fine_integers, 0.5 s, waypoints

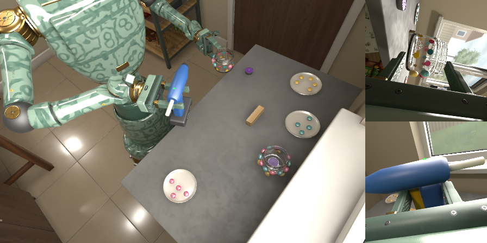R 574 50 1096, 78 63 1, 63 -78 1, 50. L 339 374 889, 100 -8 -2, 2 0 100, 76. Base. Camera 956 -118 1625, -50 19 -84, 57 80 -16
57379,4979,109590,-18179,-6563,-18385,5037,33864,37395,88942,12602,11642,11459,7568,0,0,0

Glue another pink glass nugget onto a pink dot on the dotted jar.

56659,5530,107954,-18304,-6472,-18334,4848,37336,37160,86233,12499,11661,11521,6810,13,-8,-5
